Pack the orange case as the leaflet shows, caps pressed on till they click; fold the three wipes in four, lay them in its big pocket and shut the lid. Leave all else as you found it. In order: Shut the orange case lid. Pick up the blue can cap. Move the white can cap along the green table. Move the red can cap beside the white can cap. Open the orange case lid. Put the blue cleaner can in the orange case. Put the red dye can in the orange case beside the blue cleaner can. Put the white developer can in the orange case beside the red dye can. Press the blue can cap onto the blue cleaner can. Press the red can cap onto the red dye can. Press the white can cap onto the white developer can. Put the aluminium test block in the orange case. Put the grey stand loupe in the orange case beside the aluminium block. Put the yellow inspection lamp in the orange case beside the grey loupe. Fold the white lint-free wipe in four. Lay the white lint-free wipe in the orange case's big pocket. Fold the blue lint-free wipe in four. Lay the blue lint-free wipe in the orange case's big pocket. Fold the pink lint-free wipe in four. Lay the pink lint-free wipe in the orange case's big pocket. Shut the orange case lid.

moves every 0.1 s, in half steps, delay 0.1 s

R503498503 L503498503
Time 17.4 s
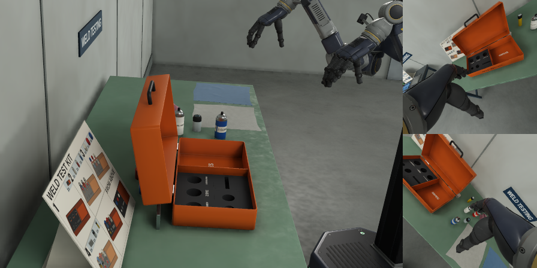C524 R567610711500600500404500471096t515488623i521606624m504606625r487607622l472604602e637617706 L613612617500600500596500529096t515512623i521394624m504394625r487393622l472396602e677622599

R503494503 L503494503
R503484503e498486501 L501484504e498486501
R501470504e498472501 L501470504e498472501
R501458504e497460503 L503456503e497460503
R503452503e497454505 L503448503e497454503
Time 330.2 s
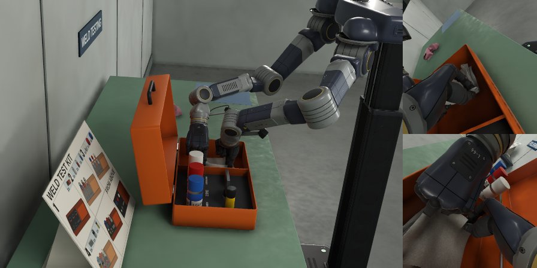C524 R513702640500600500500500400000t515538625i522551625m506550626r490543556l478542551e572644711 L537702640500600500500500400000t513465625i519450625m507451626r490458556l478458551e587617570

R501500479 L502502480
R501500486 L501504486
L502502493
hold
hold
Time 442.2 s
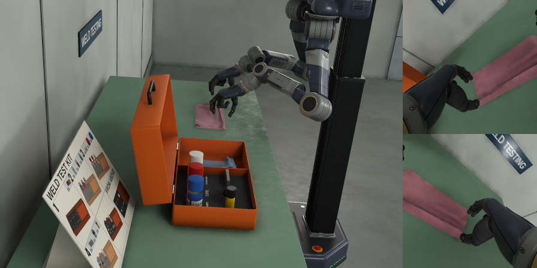C524 R534693805483599500401483500054t515512624i523582625m507582625r490540566l479539559e636668841 L534693747483598500598517500054t515488624i524419626m506418626r490459566l479460559e614657682

hold
L503498500
hold
R500500500500496500500 L501498502500504500500
R493500501502490499500 L501498502499510498500
R487498500502482499500 L503498503499518498500
R482498500503474497500 L502500506497526497500
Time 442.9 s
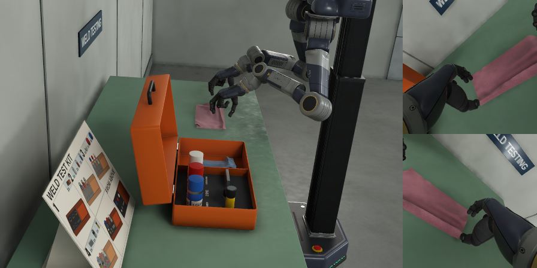C524 R533693805484599500401484496054t515512624i523582625m507582625r490540566l479539559e635669840 L534693747483599500598517496054t515488624i524419626m506418626r490459566l479460559e613657681

R477500501502470496500 L502500506497530497500
R477500501502468496500 L502500506499532496500
R478498502503468497500 L502500506498532494500
R480498501503470497500 L501498504497530497500
R477498501502470496500 L502498506497532497500
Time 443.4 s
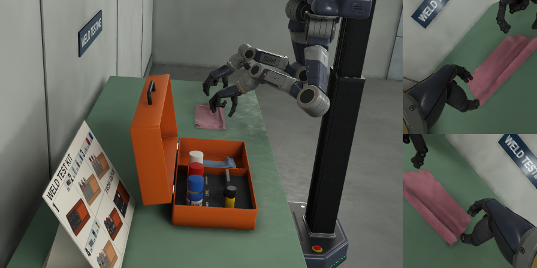C524 R527693805487599498406487469054t515512624i523582625m507582625r490540566l479539559e628671835 L534693749487599502594513469054t515488624i524419626m506418626r490459566l479460559e607648672

R477498501502468496500 L502498506497532497500
R478498502503468497500 L502498506497530497500
R480500501503468497500 L502498506499530496500
R479500499502470496500 L502498506499532496500
R479498499502470496500 L502498506497532497500
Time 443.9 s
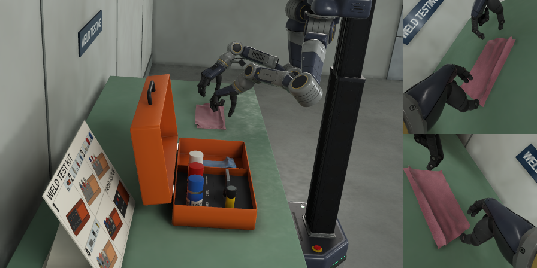C524 R521693805491600497419491442054t515512624i523582625m507582625r490540566l479539559e616672829 L535693750491600503581509443054t515488624i524419626m506418626r490459566l479460559e597634664

R478498502503468497500 L504500507496530495500
R478498502503468497500 L504500507496530495500
R477498501502470496500 L502498506499532496500
R477498501502470496500e441486482 L504498507499532496500
R479500499503470497500 L504500507497530497500
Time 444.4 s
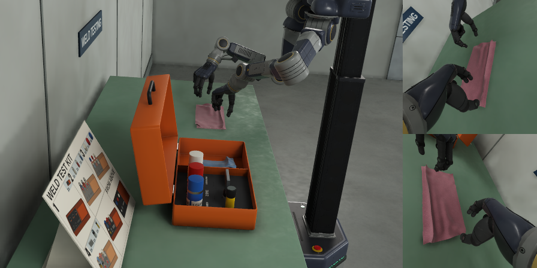C524 R515693805496600498439496421054t515512624i523582625m507582625r490540566l479539559e601670825 L535693752496600502561504421054t515488624i524419626m506418626r490459566l479460559e581615662

R480500498503468497500 L504500507496530495500e428408542
R483498496502468496500e466488500 L502498512497530497500e439426546
R488498489502470496500e453482497 L500500518499530498500e465474529
R495502475503470497500 L503502526499530498500e483518517
R502502462502468499500 L507502536500532497500e491544510
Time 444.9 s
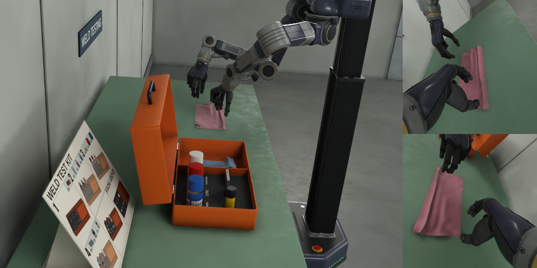C524 R509693804500600499465499406054t515512624i523582625m507582625r490540566l479539559e587665823 L535693754499600500536500407054t515488624i524419626m506418626r490459566l479460559e566596671

R509504454500468500500 L507504543499532498500e487550516
R512506451500470500500 L507506546500532500500e481546527
R510508450500474500500 L505508550500528500500e476538533
R508512447500480500500 L504512551500522500500e472532539
R506514448500486500500 L504514551500514500500
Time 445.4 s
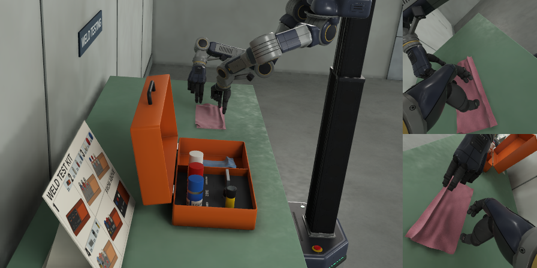C524 R511695791500600500493500400054t515512624i523582625m507582625r490540566l479539559e582662820 L536695766500600500507500400054t515488624i524419626m506418626r490459566l479460559e561606677

R506514451500492500500 L502516550500506500500
R504514461 L500514541
R503512472498500501500 L501510530
R502506483 L503506519
R504502492
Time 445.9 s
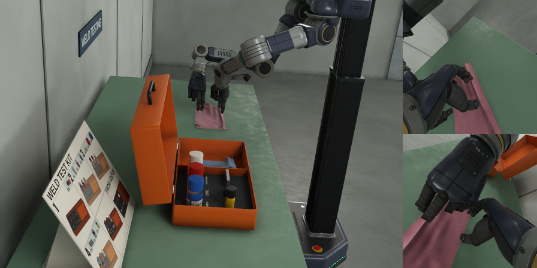C524 R511699779500600501500501400054t515512624i523582625m507582625r490540566l479539559e581661817 L536699777500600499501499400054t515488624i524419626m506418626r490459566l479460559e555611687

hold
hold
hold
R501506502 L501506502500502500500
R501512502 L501512502
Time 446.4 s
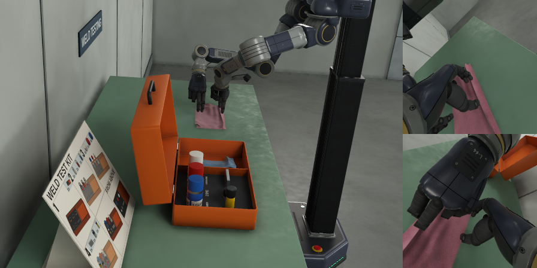C524 R511699778500600500500500400054t515512624i523582625m507582625r490540566l479539559e581661817 L536699778500600500500500400054t515488624i524419626m506418626r490459566l479460559e554611687

R501520502 L503520500
R501524502 L503524500
R504524502 L503524500e499514508
R503520500 L501520502
R503514500 L501514502
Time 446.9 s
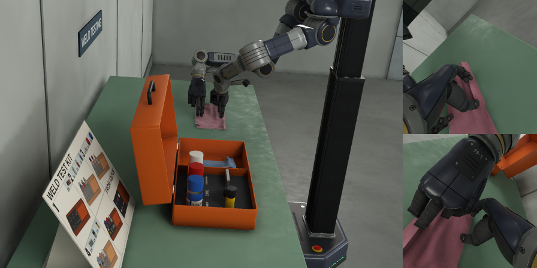C524 R511706778500600500500500400054t515512624i523582625m507582625r490540566l479539559e582662817 L536705778500600500500500400054t515488624i524419626m506418626r490459566l479460559e555616689

R501508502 L503510500
hold
Rm499500500
hold
R501504502
hold
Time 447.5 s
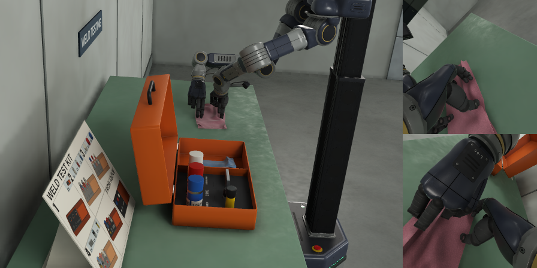C524 R511707778500600500500500400054t515512624i523582625m506581625r490540566l479539559e582662817 L536707778500600500500500400054t515488624i524419626m506419625r490459566l479460559e555617689

Rt500505500i500495500m500495500 Lt500495500i500505500m500505500
hold
L503504500m500505500
Rt500505500i500495500m500495500 Lt500496500i500505500m500505500
Ri500495500 Lt500496500i500505500m500505500
Rt500504500m500496500 Lt500496500i500505500m500505500
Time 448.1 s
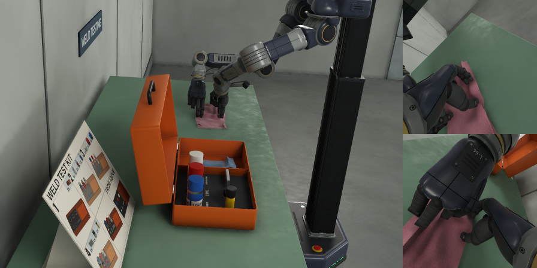C524 R511707778500600500500500400045t515516625i523576625m506575625r490540566l479539559e582662817 L536707778500600500500500400044t515483624i524424626m506425625r490459566l479460559e555617689

Rt500505500i500495500m500496500 Lt500496500i500505500m500505500
Ri500495500m500496500 Lt500495500i500505500m500505500
Rt500505500m500496500 Li500505500m500505500
Rt500505500i500495500m500496500 Lt500495500i500505500m500505500
Rt500505500i500495500m500496500 Lt500495500i500505500m500505500
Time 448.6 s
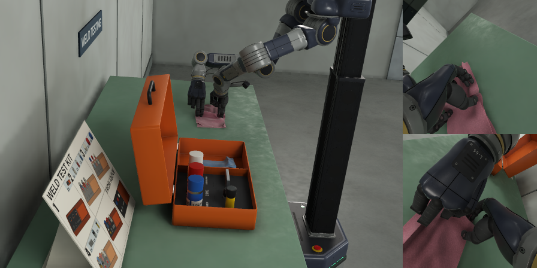C524 R511707778500600500500500400034t515520625i523569625m506569625r490540566l479539559e582662817 L536707778500600500500500400032t515478625i524431625m506432625r490459566l479460559e555617689

Rt500505500i500495500m500496500 Lt501495500i500505500m500505500
Rt500506500i500495500m500496501 Lt501494500i500505500m500505500
Rt500506500i500495500m500496501 Lt501494500i500505500m500505500
Rt500506500i500495500m500495500 Lt500494500i500505500m500505500
Rt499506500i500495500m500494500 Lt500494500i500506500m500505500
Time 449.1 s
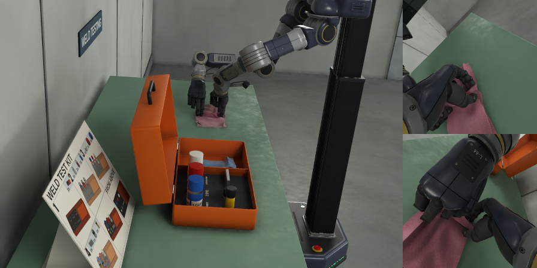C524 R511707778500600500500500400021t516527625i523562626m506563626r490540566l479539559e582662817 L536707778500600500500500400018t515472625i524438626m506439625r490459566l479460559e555617689

Rt499506500i500494500m500494500 Lt500494500i500506500m500505500
Rt499506500i500494500m500495500 Lt500493500i500506500m500506500
R503506500t500507500i500494500m500494500 Lt500493500i500506500m500506500
Rt500507500i500494500m500494500 Lt500492499i500507499m500506499
Rt500508499i500493499m500494499 Lt501492499i500507499m500506500
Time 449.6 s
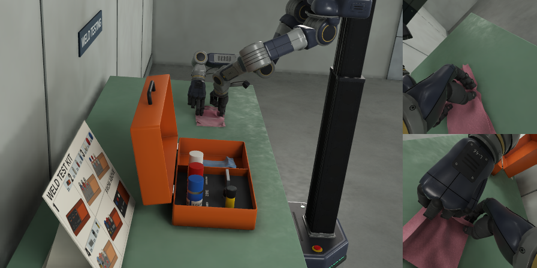C524 R511706778500600500500500400007t515533625i524555626m506555626r490540566l479539559e582662817 L536706778500600500500500400004t514466625i524446626m506447626r490459566l479460559e555617689

Rt500503499i500492498m500493499 Lt501494499m500504500
Rt500508497i499495498m500496498 Lt502486496i498506498m499505497r500500499
Rt501518494i497492497m499493496r500500498l500500499 Lt503475491i496511496m499510494r500500497l500500497
Rt502528490i496489496m499490494r500500497l501500497 Lt504468487i495514494m498514492
Rt503531488i496486494m498488493 Lr500500497
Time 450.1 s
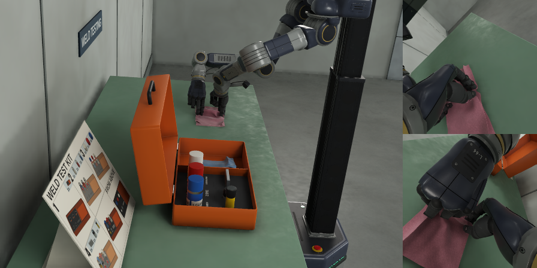C524 R511706778500600500500500400001t515535625i524550626m506551625r490540565l478539559e582662817 L536707778500600500500500400000t514464625i524449626m507450626r490459564l479460558e555617689

Rr500500497 Lt504469487r500500497l501499498
Ri495487494r500500497l501501497 Li499515494l501499498
Ri493488495 Lr500500497l501499498
Rr500500497 Ll500500498
Ri496485494r500500497l500500498 Lr500499497l500500498
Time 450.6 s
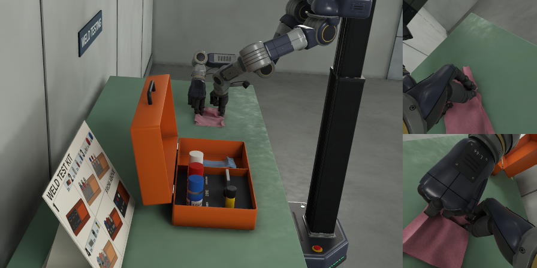C524 R511707778500600500500500400000t515540624i524551626m503546623r490540561l479540554e582662817 L536706778500600500500500400000t514464626i523451625m507450626r490459560l479459554e555617689

Rl500500498 Ll500500498
R501500502r500501497l500500498 L504500499r500499498l500499498
R504492502i492488494l500501498 L504492499r500499498
R503482500 L504484499l500499499
R503474500i493487494r499501499 L503474500r499499499
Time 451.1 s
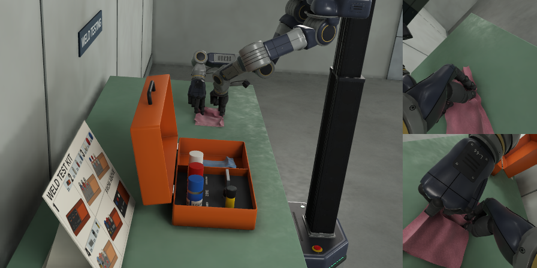C524 R511706778500600500500500400000t516541624i526551626m503546623r490541557l479540552e582662817 L536705778500600500500500400000t514464626i523451625m507450626r490458557l478459552e555616689

R501468502i495484493l500501500 L503468500r499499499
R501468502r499502499 L504468502
R501470502 L501470502
R501472502 L504472502e496478498
R501470502i501481493 L503472500e496476498
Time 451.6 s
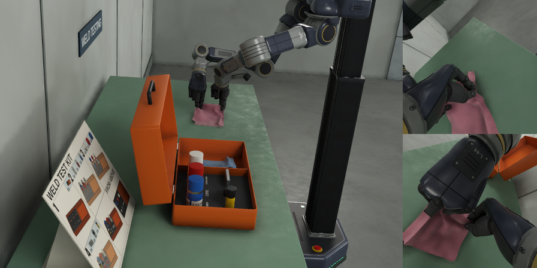C524 R511697778500600500500500400000t515542624i518555627m503546623r490543556l478542551e581661817 L536697778500600500500500400000t514464626i523452625m507450626r490457556l478458551e554610687

R503470500 L503472500
R502472499 L501472502
R503476500 L503476500
R501480502 L503482500
R501486502 L501486502
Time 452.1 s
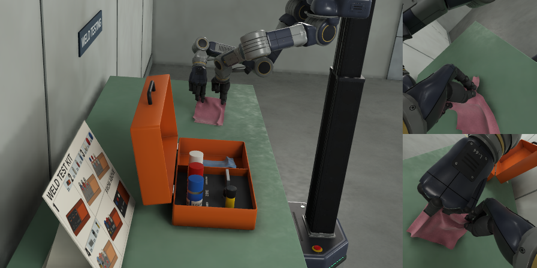C524 R511690778500600500500500400000t517541624i524553626m503546623r490543556l478542551e580660816 L536691778500600500500500400000t514464626i523452625m507450626r490457556l478458551e554606686

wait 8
R503498500
hold
hold
hold
R501492502 L503490500
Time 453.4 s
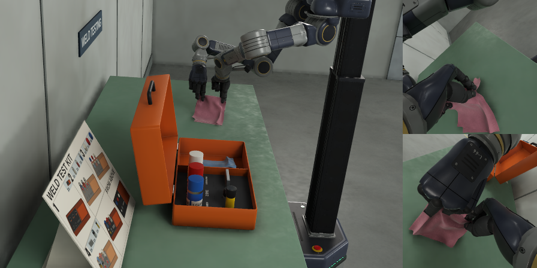C524 R511689778500600500500500400000t517541624i525553626m503546623r490543556l478542551e579660816 L536689778500600500500500400000t514464626i523452625m507450626r490457556l478458551e554605686

R501482502 L503480500
R501472502 L503472500
R503466500 L503468503e499478498
R501464502 L503466503e499474498
R501464502 L504464502
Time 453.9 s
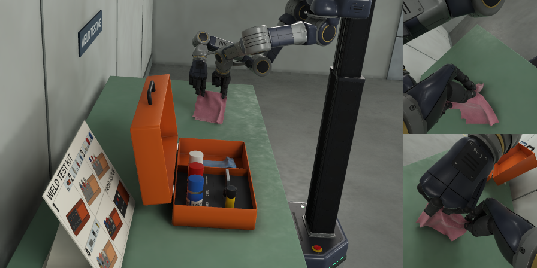C524 R511683778500600500500500400000t517541624i525553626m503546623r490543556l478542551e578659816 L536683778500600500500500400000t514464626i523452625m507450626r490457556l478458551e554601685

R501464502 L503464500
R503464500 L503466500
R503464500 L503466500
R500466500 L503464500
R501468502 L501468502e502480499
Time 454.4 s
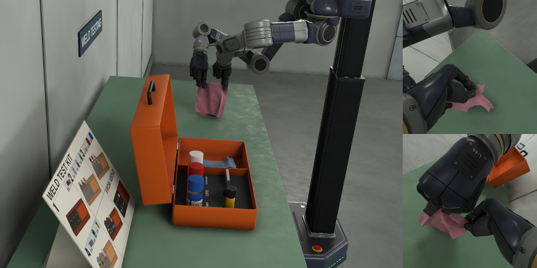C524 R511674778500600500500500400000t517541624i525553626m503546623r490543556l478542551e575657815 L536674778500600500500500400000t514464626i523452625m507450626r490457556l478458551e555595684

R501472502 L503474503
R501478502 L504480502
R501486502 L503486500
R503492500 L503492500
hold
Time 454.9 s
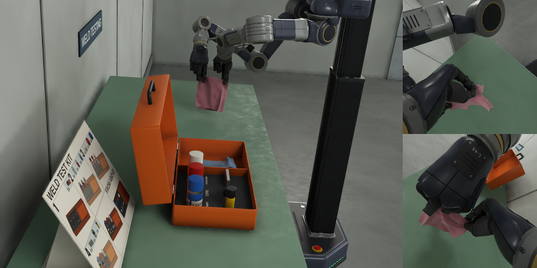C524 R511668778500600500500500400000t517541624i525553626m503546623r490543556l478542551e572654814 L536668778500600500500500400000t514464626i523452625m507450626r490457556l478458551e556591683

hold
R501500502
hold
hold
hold
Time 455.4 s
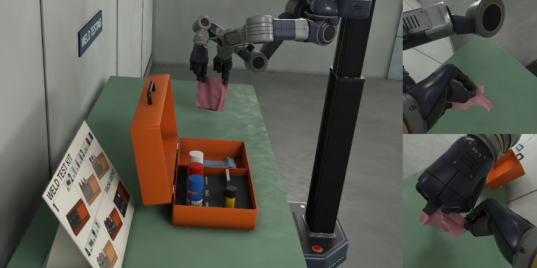C524 R511668778500600500500500400000t517541624i525553626m503546623r490543556l478542551e572654814 L536668778500600500500500400000t514464626i523452625m507450626r490457556l478458551e556591683

hold
hold
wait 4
B500503500
B499510500
L502498499 B499519500
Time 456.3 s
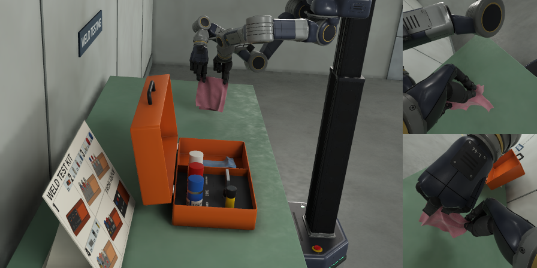C524 R511668778500600500500500400000t517541624i525553626m503546623r490543556l478542551e572654814 L536668778500600499500499400000t514464626i523452625m507450626r490457556l478458551e556591682

B498529500
B498538500
B497546499
B497552499
B497557500
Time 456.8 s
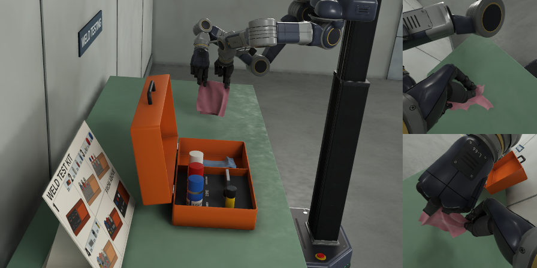C524 R512668761500600500500500400000t517541624i525553626m503546623r490543556l478542551e573654797 L537668761500600499500499400000t514464626i523452625m507450626r490457556l478458551e557591665

B497560500
B496562499
B496563499
B496563500
B496560500
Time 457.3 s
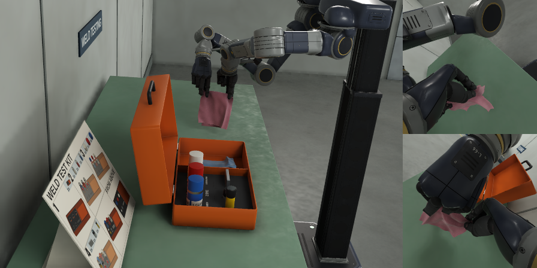C524 R514668728500600500500500400000t517541624i525553626m503546623r490543556l478542551e575654764 L539668728500600500499500400000t514464626i523452625m507450626r490457556l478458551e558591633

B497556500
B497550500
B497543500
B498536499
B499527499
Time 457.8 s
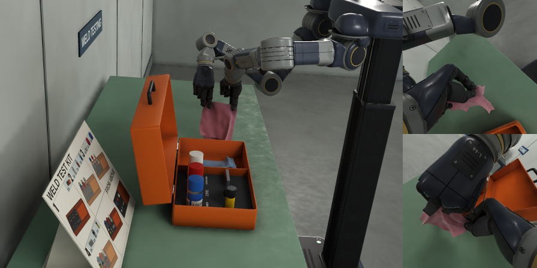C524 R516668698500600501500501400000t517541624i525553626m503546623r490543556l478542551e577654734 L541668698500600500499500400000t514464626i523452625m507450626r490457556l478458551e560591603

B499518500
hold
hold
hold
hold
